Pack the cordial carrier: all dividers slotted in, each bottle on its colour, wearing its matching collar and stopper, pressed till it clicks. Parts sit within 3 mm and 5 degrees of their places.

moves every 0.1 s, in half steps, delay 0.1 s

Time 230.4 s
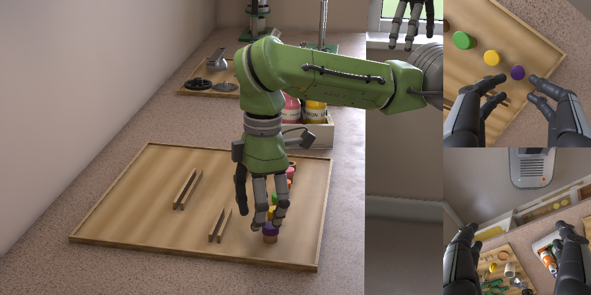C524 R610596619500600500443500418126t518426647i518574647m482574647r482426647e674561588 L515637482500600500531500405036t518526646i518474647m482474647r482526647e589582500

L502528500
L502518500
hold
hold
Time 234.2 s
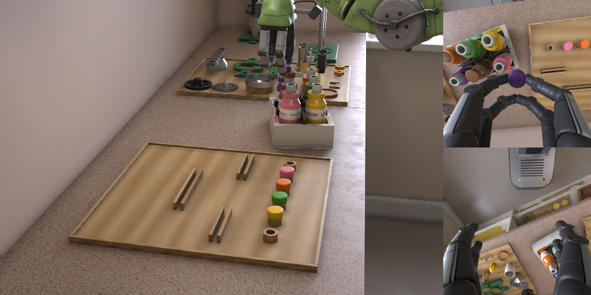C524 R610596619500600500443500418126t518426647i518574647m482574647r482426647e674561587 L528603584500600500466500406020t519518645i518481645m482496640r482504640e582566539

L519474607502518500500t499458471i501557449r500459463
L518478603502514500500i501557449
L516486597502510500500i501557449
L513500579502506502500i501557449
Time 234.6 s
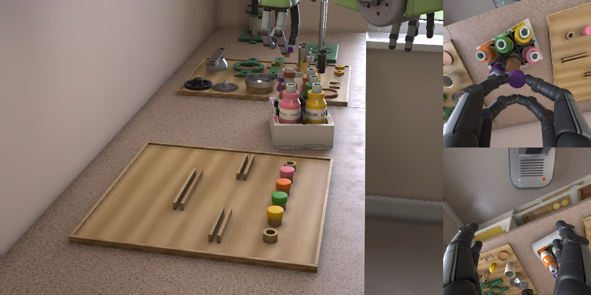C524 R610596619500600500443500418126t518426647i518574647m482574647r482426647e674561587 L532597610500600499452500412020t519518645i518481645m482496640r482504640e578559553

L509520555i501557448
L506536530i501557448
L501542510502500500500i501557448
L500534498i501557448
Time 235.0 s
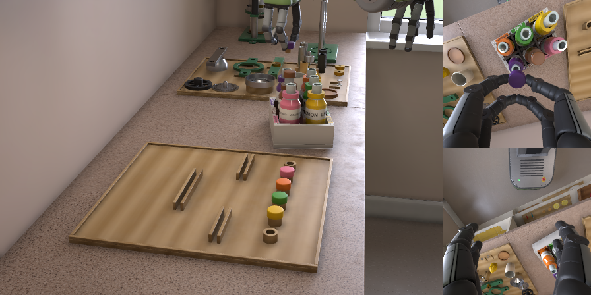C524 R610596620500600500443500418126t518426647i518574647m482574647r482426647e674561587 L534600623500600499449499414020t518518645i518481645m482495640r482504640e577556562

L498518494i501557448
L500504496i501557448
Li501557448
Li501557448
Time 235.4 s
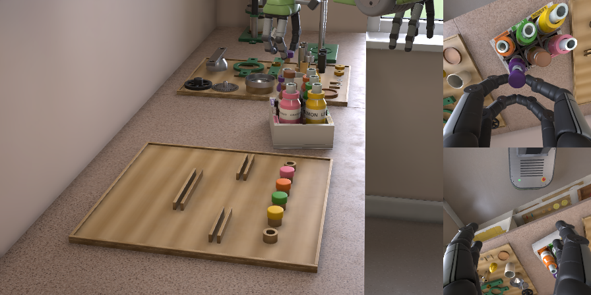C524 R610596619500600500443500418126t518426647i518574647m482574647r482426647e674561587 L534605623500600500449500414020t518518645i518481645m482495640r482504640e578557561

Li501557448
Li501557448
L500498494i501557448
Li501557448
Li501557448
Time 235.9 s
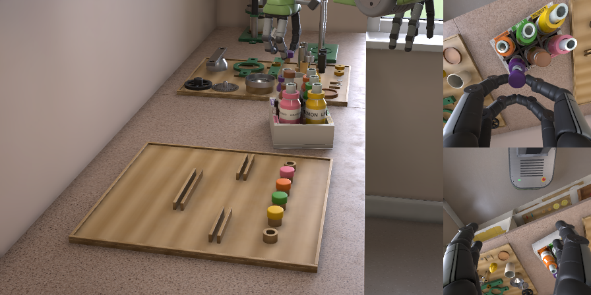C524 R610596619500600500443500418126t518426647i518574647m482574647r482426647e674561587 L534605623500600500449500414020t518518645i518481645m482495640r482504640e578558561

L500500498i501557448
Li501557448
Li501557448
L502508498i501557448
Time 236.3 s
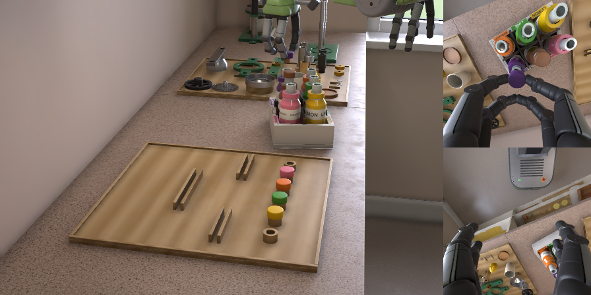C524 R610596619500600500443500418126t518426647i518574647m482574647r482426647e674561587 L534605623500600500449500414020t518518645i518481645m482495640r482504640e578558561

L502518500500500498500i501557448
L502522500i501557448
L500522498i501557448
L500520498i501557448
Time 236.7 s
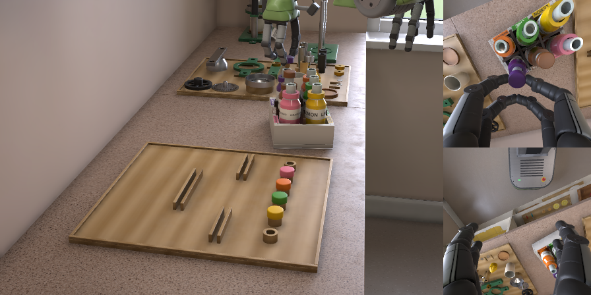C524 R610596619500600500443500418126t518426647i518574647m482574647r482426647e674561587 L534609623501600500449500414020t518518645i518481645m482495640r482504640e578558561

L502520498i501557448
L502518498i501557448
L502520496i501557448
L502520494i501557448
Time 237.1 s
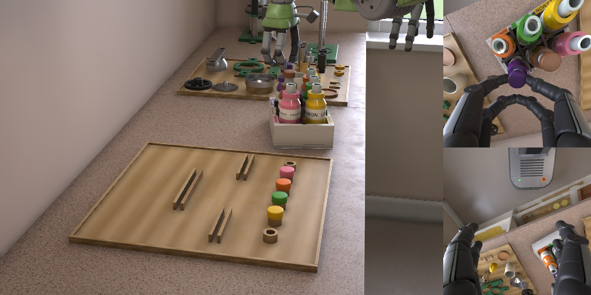C524 R610596619500600500443500418126t518426647i518574647m482574647r482426647e674561587 L534613623501600500449500414020t518518645i518481645m482495640r482504640e578559561

L502526492i501557448
L502526494i502557449
Lt500457470i500557451
hold
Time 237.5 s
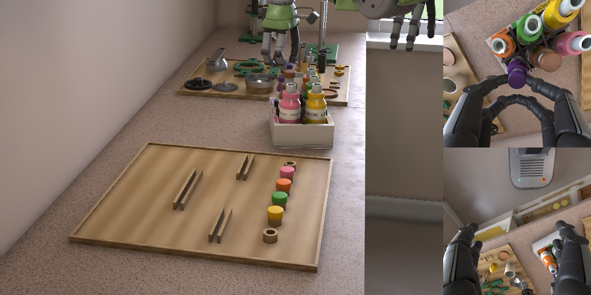C524 R610596619500600500443500418126t518426647i518574647m482574647r482426647e674561587 L534613623501600501449501414020t518517644i518481644m482495640r482504640e577559561

hold
L502514494t500466480i500548467m500535473r500466474
L502508496t500487495i500520493m500514493r500487493
L502506496t500501500i500500501m500501500r500499500
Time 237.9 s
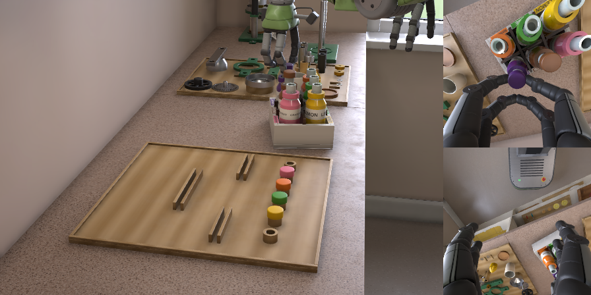C524 R610596619500600500443500418126t518426647i518574647m482574647r482426647e674561588 L534613623501600500449501414021t518518644i518481645m482495641r482504640e577559561

Lt500501500m500499500r500501500
Lt500501500i500499500m500499499
L502500496t500501500i500499499m500499499r500501499
L502480496t500503500i500498499m500498499r500502499
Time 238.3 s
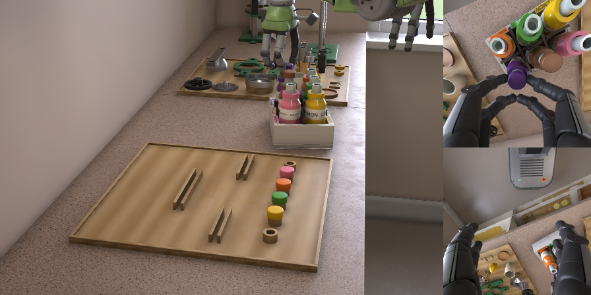C524 R610596620500600500443500418126t518426647i518574647m482574647r482426647e674561587 L534614623501600500449500414026t518521644i518478646m482492641r482507641e578559561

L502458496m500499500r500502500
L501444486t500501500
L498444470t500501501i500499501m500490503r500510504
L492460441500496500500i500498501m500487504r500513504
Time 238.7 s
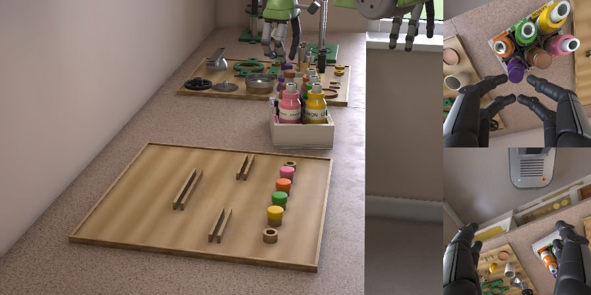C524 R610596619500600500443500418126t518426647i518574647m482574647r482426647e674561587 L534606621500600500449500414030t518523644i518477645m482491641r482509641e578559560

L487480415500494500500t500502501i500498501m500487504r500513504
L485500393498488498500t500502501m500491503r500509503
L483508383498484498500i500499501r500506502
L483514381498478500500t500501501m500497501
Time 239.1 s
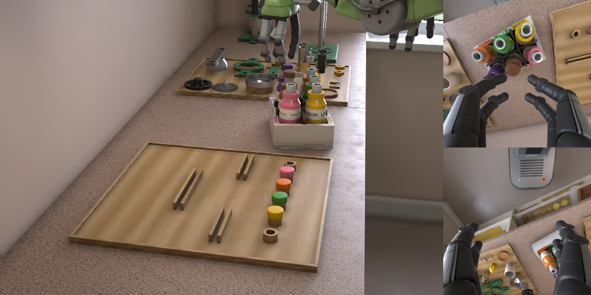C524 R610596619500600500443500418126t518426647i518574647m482574647r482426647e674561587 L531603604501600501454501411034t518525646i518475646m482476646r482523646e579564551

L483516381498474500500
L483518381498472500500
L483520381498472500500
L483522381498472500500
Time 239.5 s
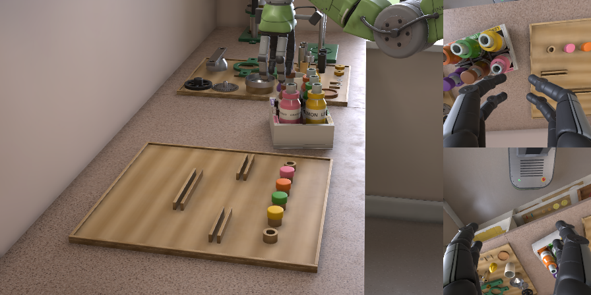C524 R610596619500600500443500418126t518426647i518574647m482574647r482426647e674561587 L528606580500600501471501404036t518526647i518474647m482475647r482525646e583570536

L483522381498472500500
L483522381498472500500
L483522381498474500500
L483524383498474500500
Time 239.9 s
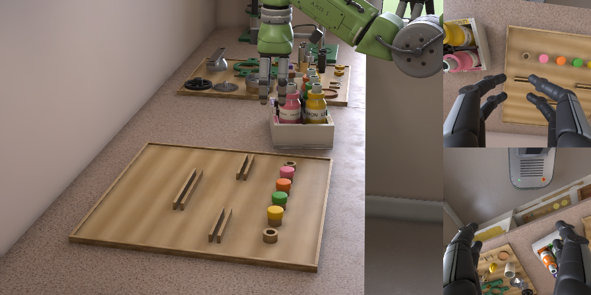C524 R610596619500600500443500418126t518426647i518574647m482574647r482426647e674561587 L525610559500600501487501401036t518526647i518474647m482475647r482525646e587575523

L485526385498472500500
L487526385498472500500
L487526385498474500500
L487530387498474500500
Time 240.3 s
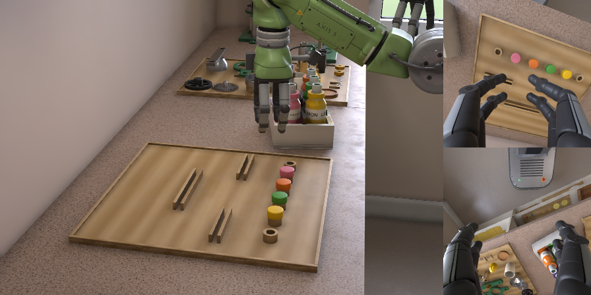C524 R610596619500600500443500418126t518426647i518574647m482574647r482426647e674561587 L522616533500600501509501400036t518526647i518474647m482475647r482525646e591579515

L487534387498474500500
L489536387498476502500
L489538391498480502500
L492542403498486502500
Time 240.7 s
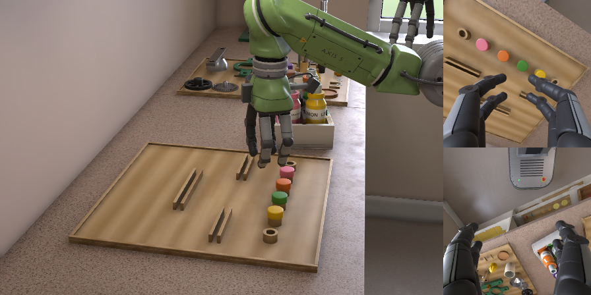C524 R610596619500600500443500418126t518426647i518574647m482574647r482426647e674561587 L519622512500600501524501403036t518526647i518474647m482475647r482525646e592583508

L493542419
L497542450498498500500
L499540478
L502524496
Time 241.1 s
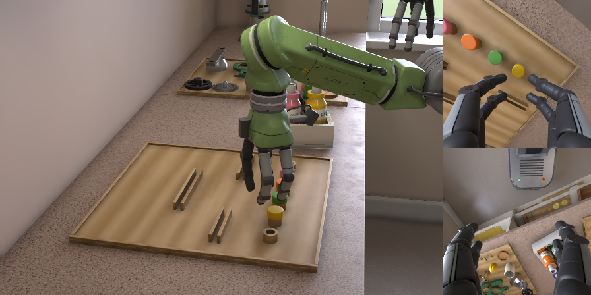C524 R610596619500600500443500418126t518426647i518574647m482574647r482426647e674561588 L518632495501600500531500405036t518526647i518474647m482475647r482525646e592585504

L504508502500500502500
L502498502
hold
L502502500
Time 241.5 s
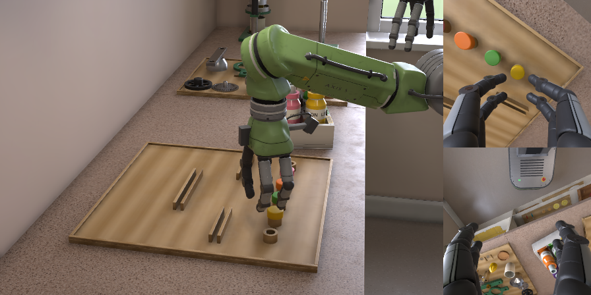C524 R610596619500600500443500418126t518426647i518574647m482574647r482426647e674561588 L517634495500600500531500405036t518526647i518474647m482475647r482525646e593586504

L502516500
L502532502
L504538500
L502530500
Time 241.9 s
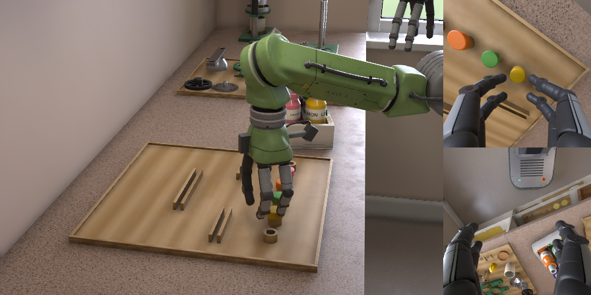C524 R610596619500600500443500418126t518426647i518574647m482574647r482426647e674561588 L517639495500600500531500405036t518526647i518474647m482475647r482525646e593586504

L502516500
hold
hold
hold
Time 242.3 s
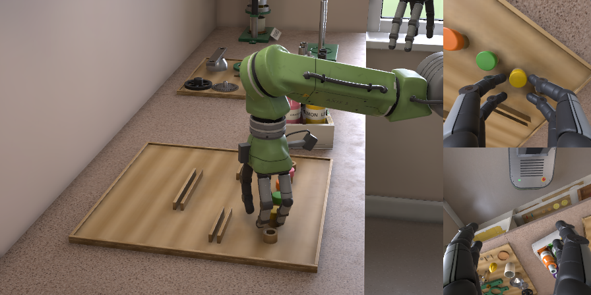C524 R610596619500600500443500418126t518426647i518574647m482574647r482426647e674561587 L518642495500600500531500405036t518526647i518474647m482475647r482525646e594587505

hold
hold
hold
L504500502
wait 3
Lt500497500i500503500m500503500r500498500
L502496498t500491500i500509500m500508500r500492500
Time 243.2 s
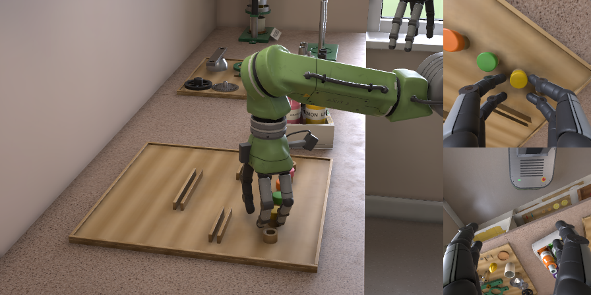C524 R610596619500600500443500418126t518426647i518574647m482574647r482426647e674561588 L518642496500600500531500405035t518526647i518474647m482475647r482525646e594587505

Lt500488500i500512500m500512500r500489500
Lt500496499i500506498m500506498r500495499
Lt500482490i500527486m500525487r500476488
Lt500465478i500547466m500542468r500458469
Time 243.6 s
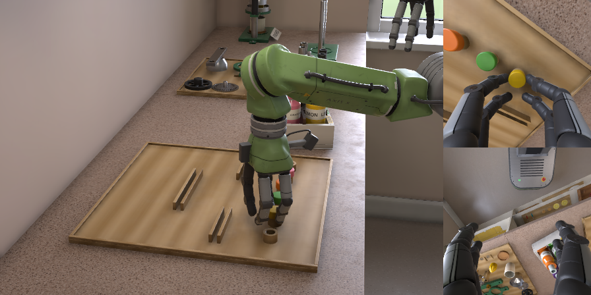C524 R610596619500600500443500418126t518426647i518574647m482574647r482426647e674561588 L518642495500600500531500405024t518520647i518480647m482486645r482516645e594587505

L500496500t500457468i500555451m500545458r500454458
L502478500i500554453m500538466r500461465
L504458506t500456469i500556451m500539466r500459465
L510442529
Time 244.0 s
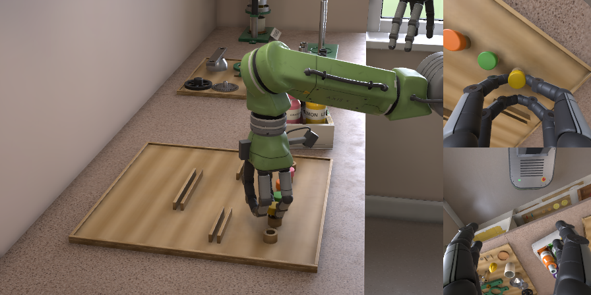C524 R609596619500600500443500418126t518426647i518574647m482574647r482426647e674561588 L518639496500600500531500405020t518518645i518481645m482497638r482505639e594587505

L517438553t500457470
L525438578500504500500
L528440592500508500500
L530442600500510498500
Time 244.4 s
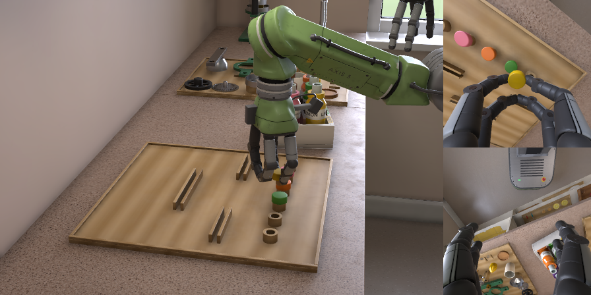C524 R610596619500600500443500418126t518426647i518574647m482574647r482426647e674561588 L521627508499600500529500404020t518518645i518481645m482496639r482505640e595586507

L532446602500512498500
L532448602502512498500
L534450602502512500500
L534450602502512500500
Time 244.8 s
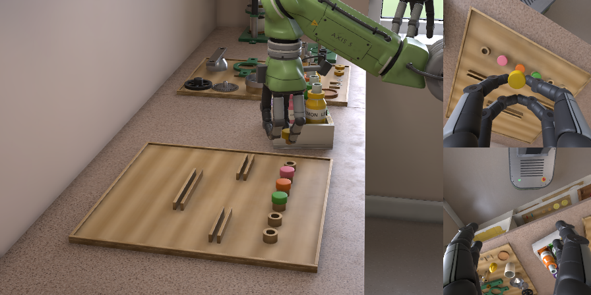C524 R610596619500600500443500418126t518426647i518574647m482574647r482426647e674561588 L527616528500600500521500402020t518518645i518481645m482496639r482505640e597582511

L534452604500512498500
L534452604500514498500
L536454604502514500500
L536458604502512500500
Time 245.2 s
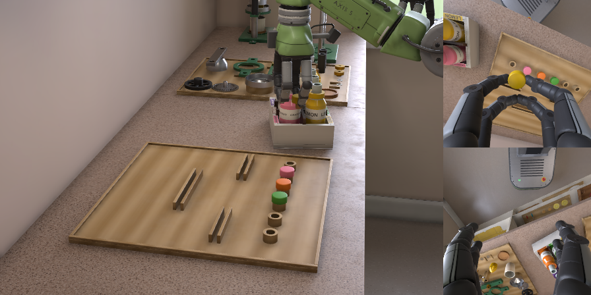C524 R610596619500600500443500418126t518426647i518574647m482574647r482426647e674561587 L533607550500600499512499401020t518518645i518481645m482496639r482505640e597573517

L536458604502512498500
L536460606502512498500
L538464606502512500500
L540476605502510500500
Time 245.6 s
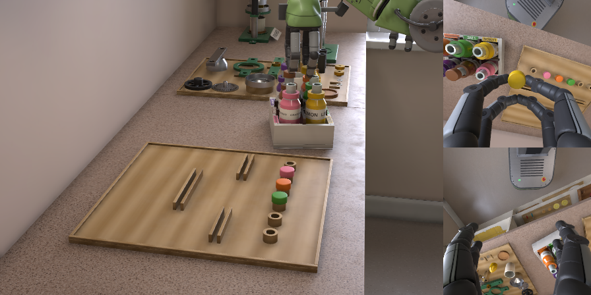C524 R610596619500600500443500418126t518426647i518574647m482574647r482426647e674561588 L540599572500600499504499400020t518518645i518481645m482496639r482505640e595564524

L540486599502508500500
L532508574
L521530547
L511544521
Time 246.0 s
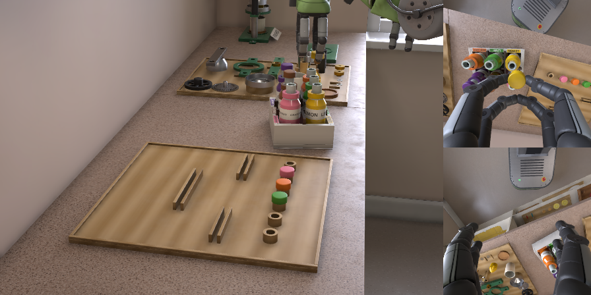C524 R610596620500600500443500418126t518426647i518574647m482574647r482426647e674561587 L547598590500600499499499400020t518518645i518481645m482496639r482505640e593562535

L504542506
L500526498
L500510496
hold
